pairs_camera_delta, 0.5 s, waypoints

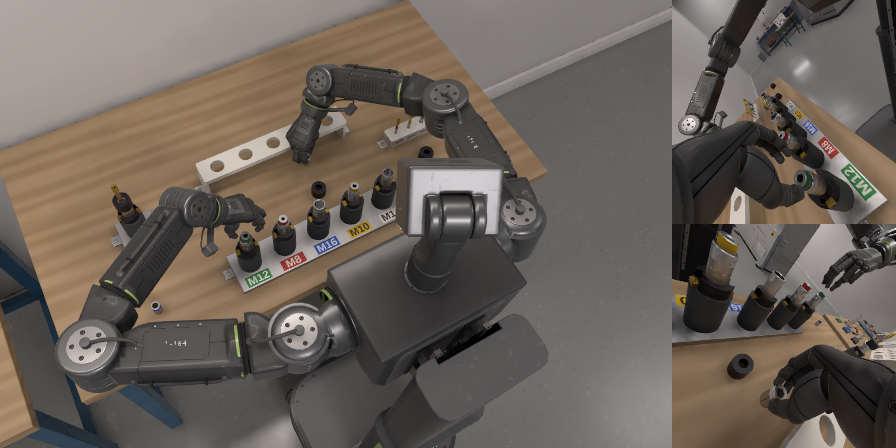R -72 -168 1435, -5 45 89, -52 75 -41, 13, tips 13 26 105, 20 52 105, 5 52 105, -9 36 47, -18 35 43. L -188 13 1221, -6 42 91, -87 42 -25, 35, tips 12 -14 105, 20 -62 106, 5 -62 106, -8 -35 51, -18 -33 46. Base. Camera 1284, 5 -45 -89

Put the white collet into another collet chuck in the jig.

R: position x=+0 y=-1 z=-2 rotation rx=-0.1 ry=+0.0 rz=+0.0 grip=-13 thumb thumb_x=+1 thumb_y=+12 thumb_z=-3 index index_x=-1 index_y=-6 index_z=-2 middle middle_x=+0 middle_y=-5 middle_z=-2 ring ring_x=+0 ring_y=+0 ring_z=+0 little little_x=+1 little_y=-1 little_z=+1 | L: position x=+0 y=-1 z=-2 rotation rx=-0.1 ry=+0.1 rz=+0.0 grip=-1 thumb thumb_x=+0 thumb_y=-1 thumb_z=+0 index index_x=+0 index_y=-1 index_z=+0 middle middle_x=+0 middle_y=-1 middle_z=+0 ring ring_x=+0 ring_y=+1 ring_z=+3 little little_x=+1 little_y=+0 little_z=+4 | base forward=+0 left=+0 turn_left=+0.0
